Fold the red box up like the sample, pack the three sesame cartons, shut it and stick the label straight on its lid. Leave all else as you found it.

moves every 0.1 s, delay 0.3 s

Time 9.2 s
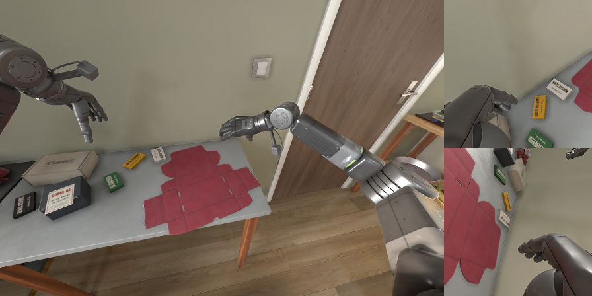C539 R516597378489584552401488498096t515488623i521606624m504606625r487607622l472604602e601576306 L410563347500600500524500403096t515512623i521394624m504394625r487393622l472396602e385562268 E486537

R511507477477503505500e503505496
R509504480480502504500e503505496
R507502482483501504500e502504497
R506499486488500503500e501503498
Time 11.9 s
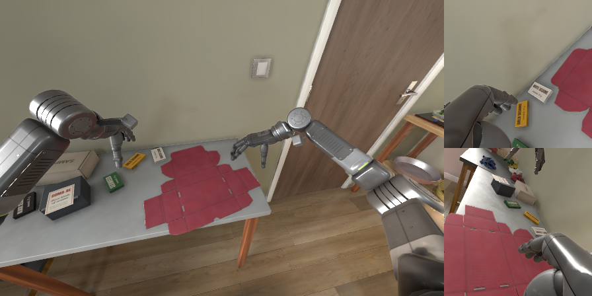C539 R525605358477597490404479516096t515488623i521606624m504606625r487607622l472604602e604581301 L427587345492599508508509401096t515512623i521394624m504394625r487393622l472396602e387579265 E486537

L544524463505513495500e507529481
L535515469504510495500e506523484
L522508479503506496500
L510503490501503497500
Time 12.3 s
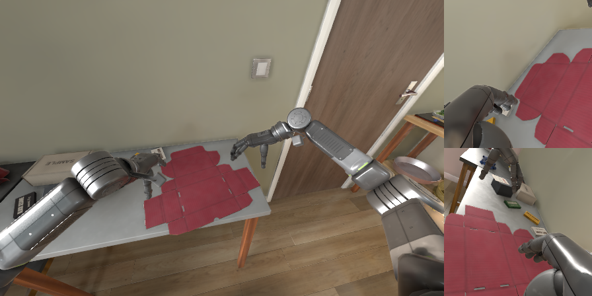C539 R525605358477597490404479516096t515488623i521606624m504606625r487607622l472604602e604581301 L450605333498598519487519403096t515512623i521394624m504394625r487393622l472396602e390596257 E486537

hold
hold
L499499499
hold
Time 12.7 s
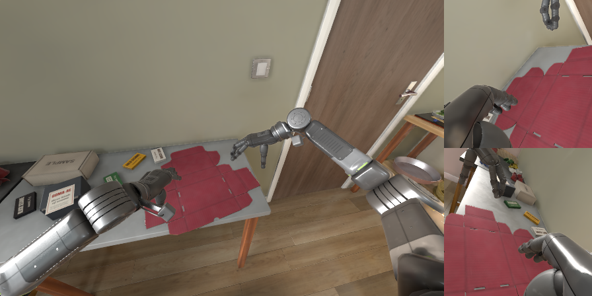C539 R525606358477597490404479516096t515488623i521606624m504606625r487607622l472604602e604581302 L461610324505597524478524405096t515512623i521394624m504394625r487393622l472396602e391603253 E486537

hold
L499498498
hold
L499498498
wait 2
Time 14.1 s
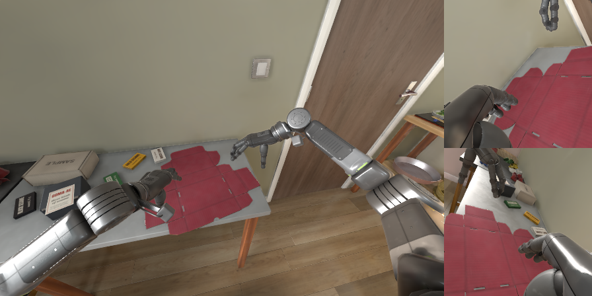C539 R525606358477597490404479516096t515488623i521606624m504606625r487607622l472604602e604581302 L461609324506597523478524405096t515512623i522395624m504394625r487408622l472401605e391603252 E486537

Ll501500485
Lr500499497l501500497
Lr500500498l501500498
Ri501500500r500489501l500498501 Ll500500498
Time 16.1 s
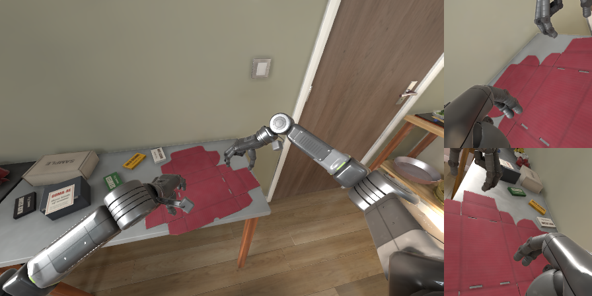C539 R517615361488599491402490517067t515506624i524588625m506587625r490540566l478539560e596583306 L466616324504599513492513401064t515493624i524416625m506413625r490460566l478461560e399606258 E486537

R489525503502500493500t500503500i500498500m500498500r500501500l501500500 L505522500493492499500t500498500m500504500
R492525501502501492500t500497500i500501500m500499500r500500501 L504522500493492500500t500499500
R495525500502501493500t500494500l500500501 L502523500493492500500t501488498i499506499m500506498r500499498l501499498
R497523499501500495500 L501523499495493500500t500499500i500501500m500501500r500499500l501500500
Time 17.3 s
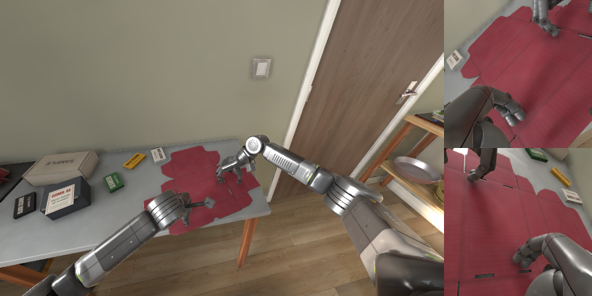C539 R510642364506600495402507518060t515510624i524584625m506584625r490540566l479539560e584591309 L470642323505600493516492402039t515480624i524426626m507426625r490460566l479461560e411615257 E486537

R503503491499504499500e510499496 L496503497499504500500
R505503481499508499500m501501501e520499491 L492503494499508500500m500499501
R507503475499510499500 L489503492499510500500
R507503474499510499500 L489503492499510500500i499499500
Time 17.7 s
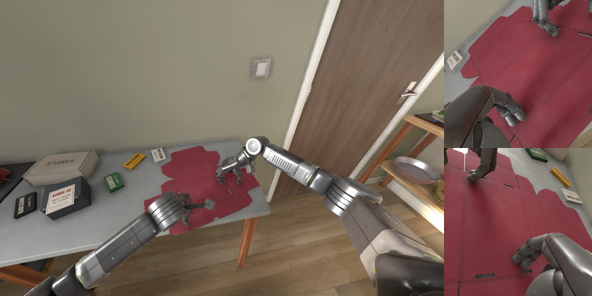C539 R510642365505600496402506518059t515510624i524584625m506584624r490540566l479539560e584591309 L470642324505600494516494401039t515480624i524426625m507426625r490460566l479461560e410616257 E486537

R507503476499510499500m501501502 L489503492499510500500
R506503477499509499500 L490503493499509500500m499498501
R505503484499506499500 L493503495499506500500i500499500
Rm500499501
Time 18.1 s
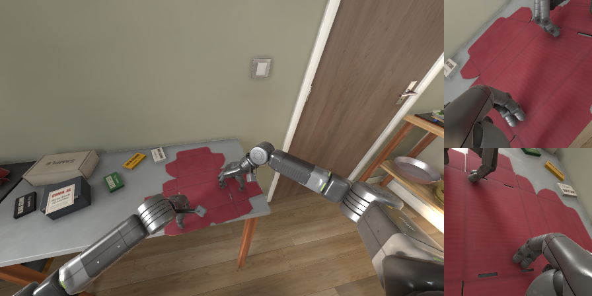C539 R512642356504600496405505532060t515510624i524584625m507585625r490540566l479539560e593591305 L466642322504600494502494400039t515480624i524426625m507426625r490460566l479461560e405614254 E486537

R501504498m500498501 Lm500498502
R501504499498500498500 L498503499
Rm499497500
hold
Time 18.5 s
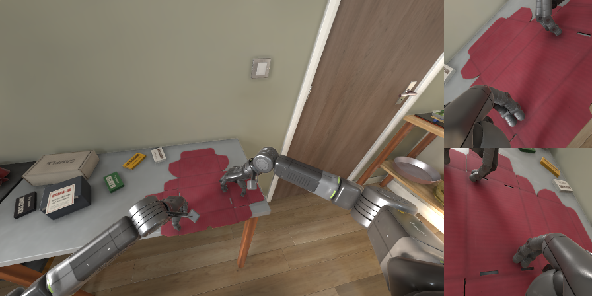C539 R513642351503600496408505538061t515509624i524584625m507586626r490540566l479539560e598591302 L464642321503600494495495400040t515480624i523425625m506426625r490460566l479461560e401613252 E486537

R500499502497498499500 L499498497502500501500
R499490509495495501500m499497501 L500489493510500502500
R495485522493492504500 L503486490516500502500i500501500m500498501
R490487536492490506500m500499500 L508489486518500502500m500501499
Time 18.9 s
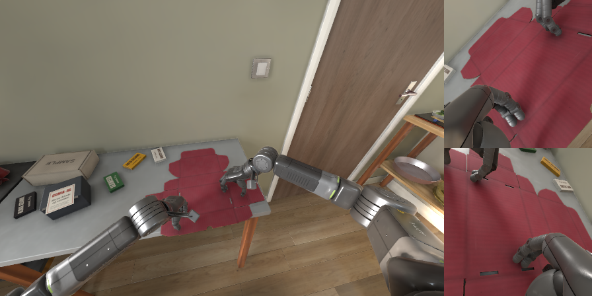C539 R513642351504600495408505538061t515509624i524584625m507586625r490540566l479539560e598591302 L464642321503600495495495400040t515480624i523425625m506426625r490460566l479461560e401613252 E486537

R487494542491490506500m500501499 L511495483517500501500
R488497537492491505500 L513497484514500500500
R491499530494493504500 L512498486511500500500e504508488
R493499528495493504500 L513498487510500501500e505507490
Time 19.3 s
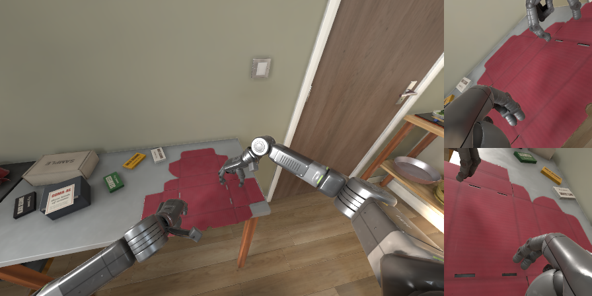C539 R511638361499599485404503526059t515509624i524584625m506583626r490540566l479539560e590590307 L466638317500599516495516401040t515480624i523426625m506425626r490460566l479461560e399615246 E486537

R495503522496494503500 L515499486512500501500e507510487
R497510512496494503500 L520500483516500501500
R500517502497496502500 L521501483519500501500
R501517497 L519501488520500500500
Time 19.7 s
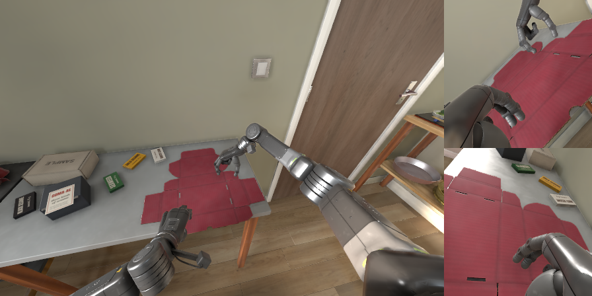C539 R506638374495597475401499515060t515509624i524584625m506584625r490540566l479539560e570587316 L472637312499595532495532405040t515480624i523426625m506425626r490460566l479461560e401619240 E486537

R502514495 L515505495520501500500
R502511496 L512513501520501500500e505506486
L508518507519501499500e504504491
Rm501501501 L504517512517501499500e504503497
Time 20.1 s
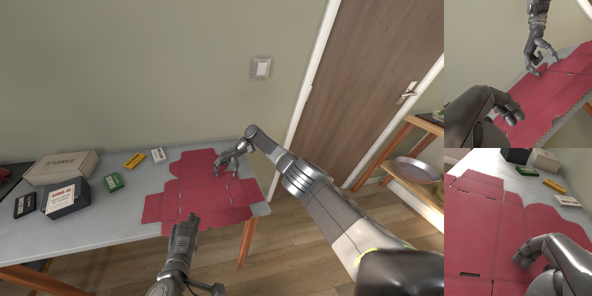C539 R506642376493596472401496510060t515509624i524584625m506584625r490540566l479539560e557584319 L480637308498583555494555417040t515480625i523426625m506425626r490460566l479461560e406624232 E486537

L500512516512501499500
L497505519506501500500
R502511497499500500500t499501500 L496496517
L498486510
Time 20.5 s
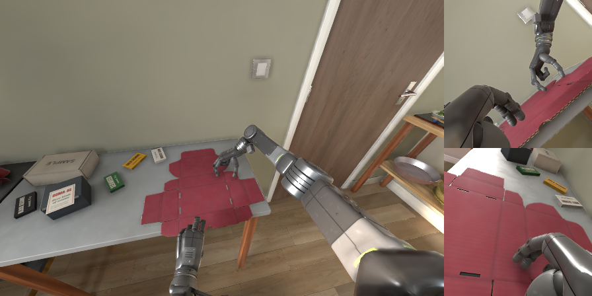C539 R506642376494596472401497510060t516509624i524584625m506584625r490540566l479539560e557584319 L483644312499566575494575434040t515480625i523426625m506425626r490460566l479461560e408626228 E486537

Rt498501500 L499477505
Rt498501501 L498469506
Rt497501501m499502502 L497462511e497494515
L496455517e497492522
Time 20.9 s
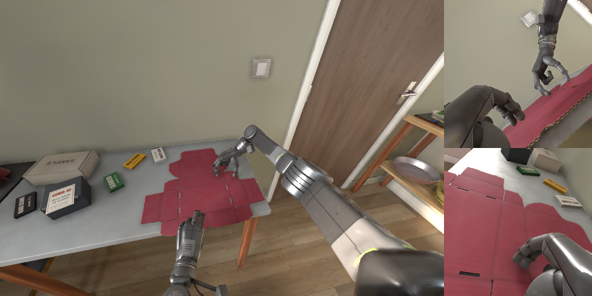C539 R506642376494596472401496510060t516509624i524584625m507584625r490540566l479539560e557584319 L482641317500564577493576436040t515481625i523426625m506425626r490460566l479461560e408626231 E486537

Rt497501500 L496450523e499490528
Rm500503501 L495449527e500488532
L493452532t501496499e500485535
Rt497502500 L492457537e500482535
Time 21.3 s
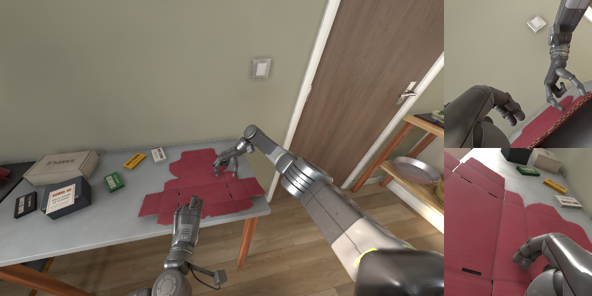C539 R505642376494596472401496510060t516509625i524584625m506583625r490540566l479539560e557584319 L481625322500564577493576436042t515483625i523426625m506425626r490460566l479461560e407624236 E486537

Rm500503501 L491461542t501495499e500479535
Rt496501500 L490468546e500478533
L489475549e500478530
Rm500503502 L489481552t500496500e502479527
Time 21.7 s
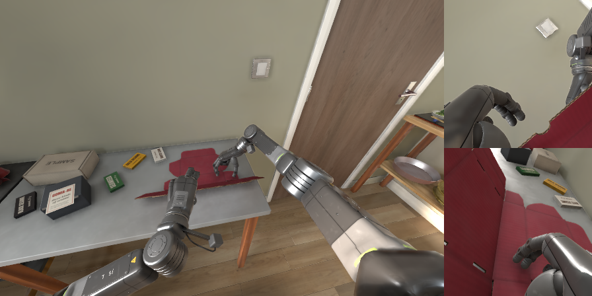C539 R506642376494596472401496510060t516509625i524584625m506584625r490540566l479539560e557585319 L478606335500564576493576436042t515482624i523426625m506425626r490460566l479461560e406618250 E486537

Rm501504502 L488487554t500495500e504481524
Rt495501500 L488495554e506484521
L490499544e506488517
L494500524e503493509
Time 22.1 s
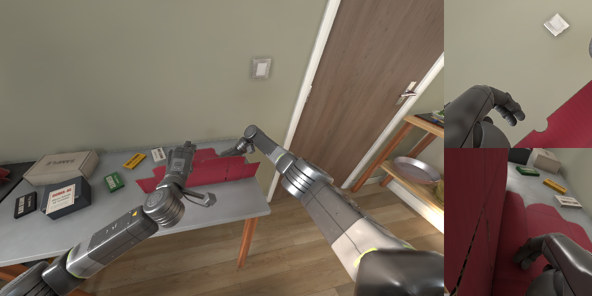C539 R505642376493596472401496510060t516509625i524584625m506584625r490540566l479539560e557585319 L473597356500564576493576436041t515482624i523426625m506425626r490460566l479461560e406609262 E486537

Rt494501499m500504501
L500500500t500499500
Rt493501499m500504501
Rt493501500 Lt499500500
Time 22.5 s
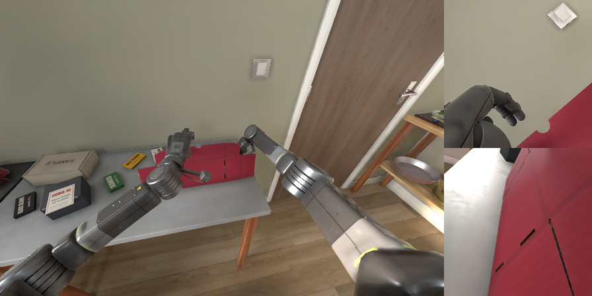C539 R505642376493596472401496510060t517509625i524584625m507584625r490540566l479539560e557585319 L470596370500564576493576436038t515479624i523426625m506425626r490460566l479461560e408604269 E486537

hold
Lt499501500
Rt492501500 L500501502
hold
Rm500504502 L500501502t500502500
hold
Rt492501500
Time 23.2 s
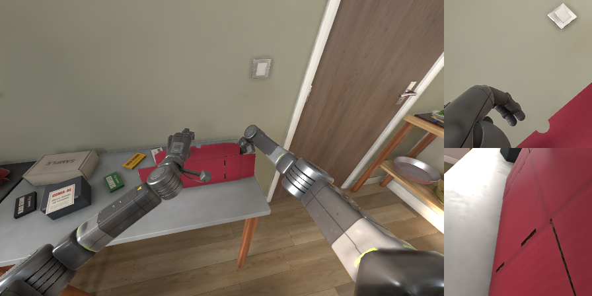C539 R506642376493596472401496510060t516510624i524584625m506584625r490540566l479539560e557585319 L470596370500564577493576436038t515479624i523426625m506425626r490460566l479461560e408604269 E486537

Rt492500500i500501500m500506502 L500500500
Rt491494500i500507500m500512501 L503500484t500501500
Rt491486499i500512500m500520500 L508501463
Rt491481498i500516500m500529498 L511504449e494516480
R504511496t491474494i500513499m500527496 L511507445e495517478
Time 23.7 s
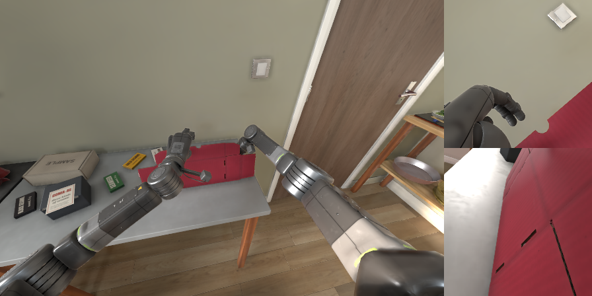C539 R505642376493596472401496511060t516510625i524585625m506584625r490540566l479539560e557585319 L470596370500564577493576436040t515481624i523426625m506425626r490460566l479461560e408604269 E486537

R507497497t493476493m500507499 L512514446e497519474
R511475498t495482493m500495501 L512522449e500521471
R518460503498505504500t502496499i500501500m500490502 L512530452t500499500e501522468
R529463507496511505500t507506503i500501500 L510535455e501521466
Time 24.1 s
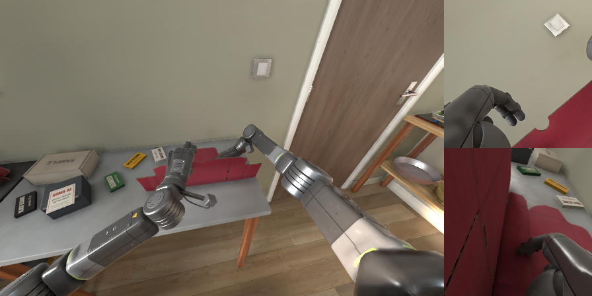C539 R505642375495596472401498510096t511493624i524602625m506614623r490540566l479539560e557584319 L475598349500564577493577436041t515482624i523426625m506425626r490460566l479461560e407609262 E486537

R539474512495515506500t507508504 L508534463e501517469
R544481516495516507500m500499500 L505529473e501512475
R535489516494516507500 L504526480e501509480
R519495512494516507500t501501501 L503526484e501507482
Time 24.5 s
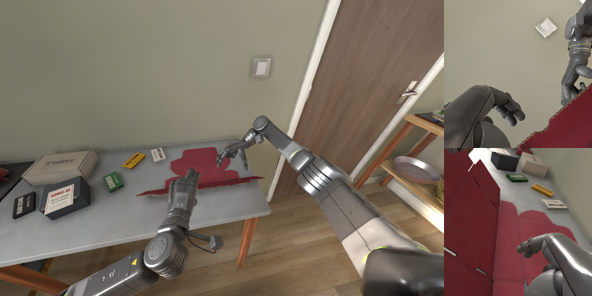C539 R514629377488594469402494520096t512485621i524604625m506605625r490540566l479539560e567583318 L479611330500564577493576436040t515481624i523426625m506425626r490460566l479461560e406618248 E486537

R506498508494516506500 L502527485e501506483
R502500505494516506500 L501527486e501505484
R500500504494517506500 L502533486e502506483
R500502504494517507500 L502541485e503506482
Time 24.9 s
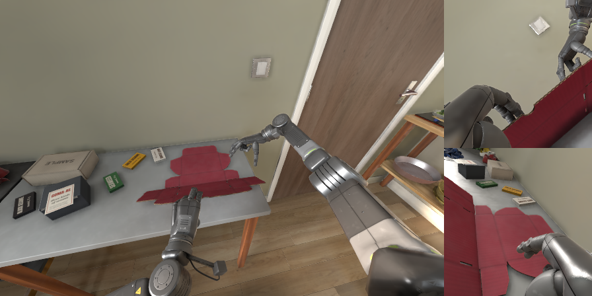C539 R525626383471589466410487542096t515489623i524604625m506605625r490540566l479539560e575581317 L481622323500564577493576436040t515481624i523426625m506425626r490460566l479461560e407623239 E486537

R499503504495517507500 L501546487e504506483
R499503504495516507500 L500545490e505505487
R498504503494516507500 L499538494e505504492
R498506503494517507500 L500528497e505503497
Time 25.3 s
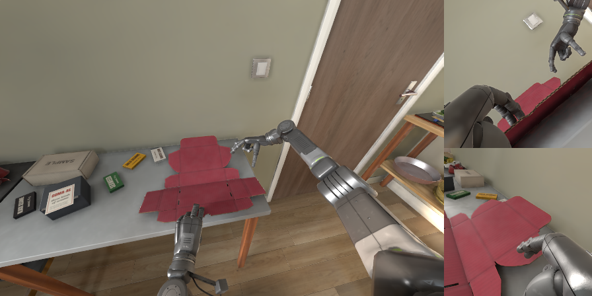C539 R525626385455583467424484563096t515489623i524604625m506605625r490540566l479539560e580586313 L482637317500564577493576436040t515481624i523426625m506425626r490460566l479461560e407625232 E486537

R498508502494517506500 L500514499
R499510502495517506500 Li500503500m500504499
R497513503494517507500 Li500507500m500508499
R497515503494516507500e510511487 L499508500i500509500m500510499
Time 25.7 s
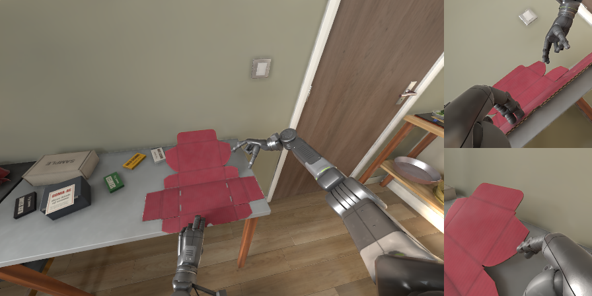C539 R524628387440575473443484581096t515489623i524604625m506605625r490540566l479539560e586592309 L482650316500563578493578437045t515481624i524421626m506420626r490460566l479461560e409627229 E486537

R497511502496512505500e508507491 Li500510499m500511498
Li500511499m500512498
Li500513499m500514498
Li500513498m500515497
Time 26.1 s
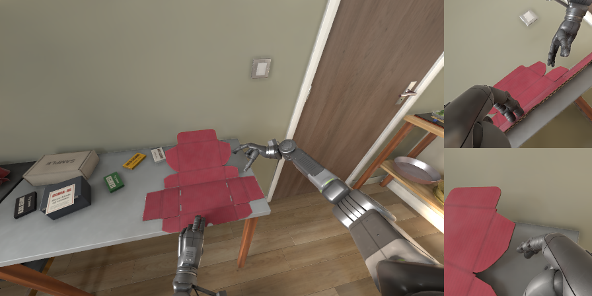C539 R523633389428567482464487593096t515489623i524604625m506605625r490540566l479539560e590597303 L482650316500562578494578438047t515481624i524419626m506419626r490460566l479461560e409627228 E486537

Li499514498m500516497
Li499515498m500516497
Li499515498m500517496
R499500501 Li499515498m500517496
R498500501 Li499515498m500518496
R498500501 Li499515498m500518496
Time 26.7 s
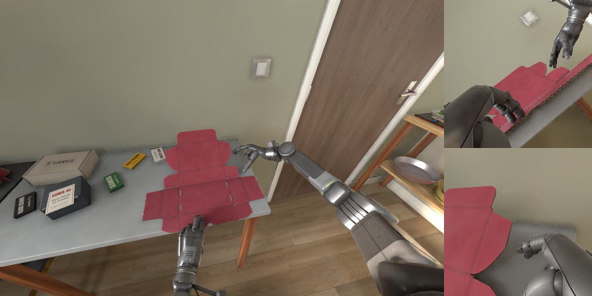C539 R522634389427567484467487594096t515489623i524604625m506605625r490540566l479539560e591598302 L482650316500562579494578438044t515481624i524422625m506421626r490460566l479461560e409627229 E486537

Li498516497m499519495
Lm499519495
Li498516497m499519495
R496498500 Lm500520494
R484495499
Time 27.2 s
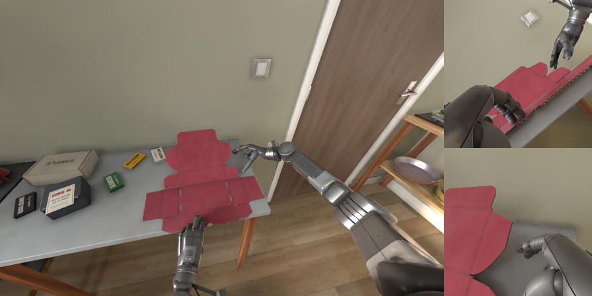C539 R522634389427567484467487593096t515489623i524604625m506605625r490540566l479539560e590598302 L482649316500562579494579439043t515481624i524424625m506423626r490460566l479461560e409627229 E486537

R472492498 Li499516497m500520494
R467494496501499500500
R474494491504496501500 Lm499520494
R487486483508492502500
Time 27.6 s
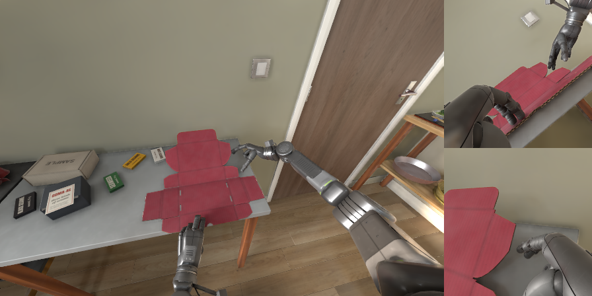C539 R518633389427567484467487593096t515489623i524604625m506605625r490540566l479539560e590598302 L482649316500561579494579439041t515481624i524425625m506424626r490460566l479461560e409627229 E486537

R500479478512489502500
R507481479514488502500
R507487482514487503500 Li499512498m500517495
R506492486514486503500i501499500
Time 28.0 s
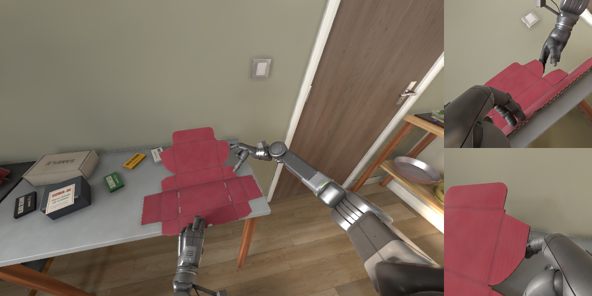C539 R511628384427567484461479590096t515489623i523605624m506605625r490540566l479539560e589599302 L482649316500561579494579439039t515481624i524428625m506427625r490460566l479461560e409627229 E486537

R506494490514486503500 Li499511498
R506497492514486503500
R506499493514486503500i501499501 Lm500516495
R505501493514486503500i501500500 Li499510498
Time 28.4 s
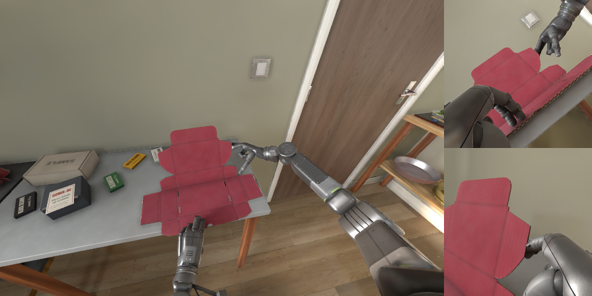C539 R514623377427567484447460575096t516489623i523604625m506605625r490540566l479539560e593602298 L482649316500561579494579439038t515481624i524428625m506427625r490460566l479461560e409627229 E486537

R505502493514486503500i501498500 Lm500516496
R505503493514487503500i500496500
R505503494515487503500 Li499509498
R504504494515487503500i500503499
